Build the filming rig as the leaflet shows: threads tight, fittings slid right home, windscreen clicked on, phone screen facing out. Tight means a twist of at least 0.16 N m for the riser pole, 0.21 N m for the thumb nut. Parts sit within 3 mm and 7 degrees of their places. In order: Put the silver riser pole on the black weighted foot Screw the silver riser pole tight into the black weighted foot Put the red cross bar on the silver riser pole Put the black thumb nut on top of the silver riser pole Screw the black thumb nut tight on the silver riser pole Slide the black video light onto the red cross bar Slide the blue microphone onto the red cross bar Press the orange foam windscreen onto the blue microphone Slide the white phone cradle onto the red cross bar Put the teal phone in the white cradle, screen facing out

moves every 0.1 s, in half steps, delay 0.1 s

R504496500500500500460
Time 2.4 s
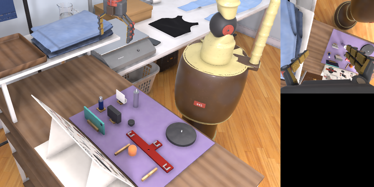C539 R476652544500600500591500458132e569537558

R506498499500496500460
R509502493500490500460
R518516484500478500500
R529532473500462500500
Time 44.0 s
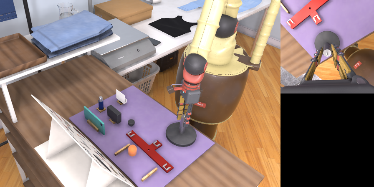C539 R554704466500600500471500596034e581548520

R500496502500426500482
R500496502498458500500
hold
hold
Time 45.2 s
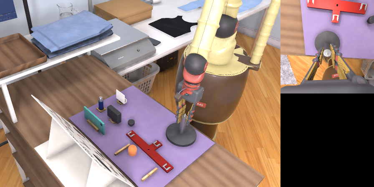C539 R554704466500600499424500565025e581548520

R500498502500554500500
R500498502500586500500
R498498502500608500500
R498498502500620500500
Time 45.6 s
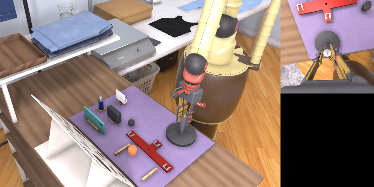C539 R554704466500600499453500588025e581548520

R500498504500622500500
R500500504500622500500
R500500504500622500500
R500500504500622500500
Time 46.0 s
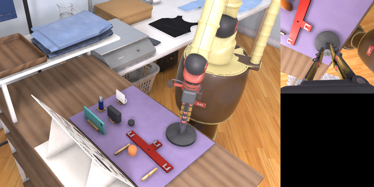C539 R554704466499600500548501588025e582549520

R500500504500622500500
R500500504500622500500
R500500504500622500500
R500500504500622500500
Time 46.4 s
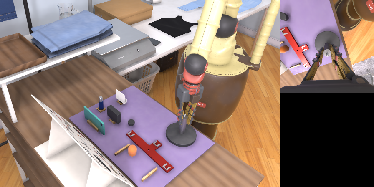C539 R554704466499600500598501517025e581549519

R500500504500622500500
R500500504500622500500
R500500504500622500500
R500500504500624500500
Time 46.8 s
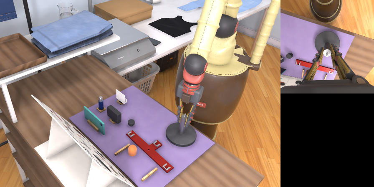C539 R554704466500600500575500434025e581549519

R500500504500624500500
R500500502500622500500
R500500502500622500500
R500500502500622500500
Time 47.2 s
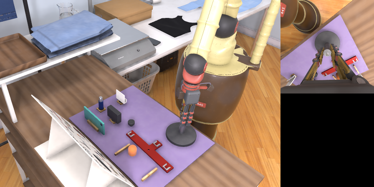C539 R554704466500600500496500400025e581549519

R500500502500622500500
R500500502500622500500
R500500502500622500500
R500500502500622500500
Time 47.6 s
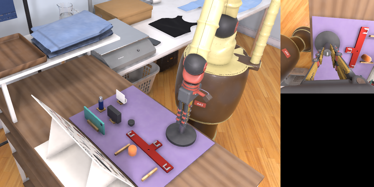C539 R554704466500600500427500432025e581549520

R500500502500618500500
R500500502500600500500
R500500502500574500500
R500500502500540500500
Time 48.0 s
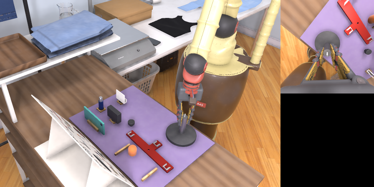C539 R554704466500600499400500508025e581549520

hold
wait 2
R500500502500500500514
R500500502500500500509
hold
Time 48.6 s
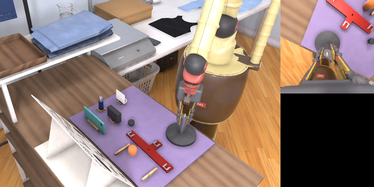C539 R554704466500600499404500526025e581549520

hold
hold
hold
hold
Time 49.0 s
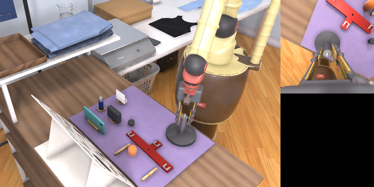C539 R554704466500600500403500526034e581549519

hold
R500496504500478500500
R498496502500440500500
R498496502500408500500
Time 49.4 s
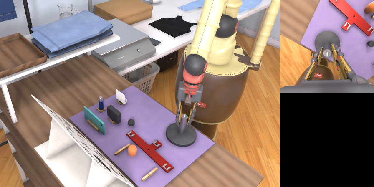C539 R554704466500600500401500515034e581549519

R500496502500390498500
R500496502500380498500
R500496502500378500500
R500498504500378500500
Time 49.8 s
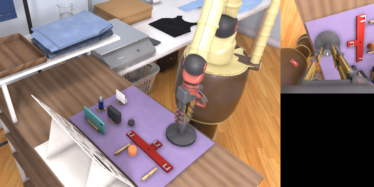C539 R554704466500600500429500430034e581549519

R500498504500378500500
R500498502500378498500
R500496502500378498500
R498496502498378500500
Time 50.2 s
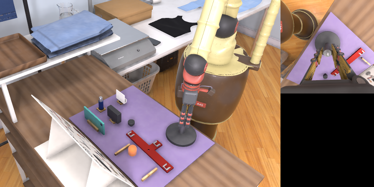C539 R554704466500600501510501401034e581549519

R498496502498378500500
R500498504500378500500
R500498502500378500500
R500498502500382500500
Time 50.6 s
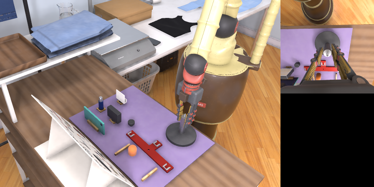C539 R554704466500600500584500446034e581549519

R500496502500392500500
R500496502500420500482
R500498502500462500500
R500498504500490500500
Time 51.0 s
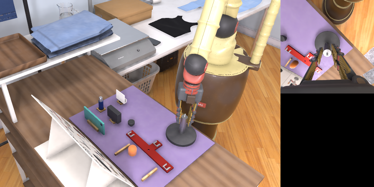C539 R554704466499600500600501499034e582549519

hold
hold
hold
hold
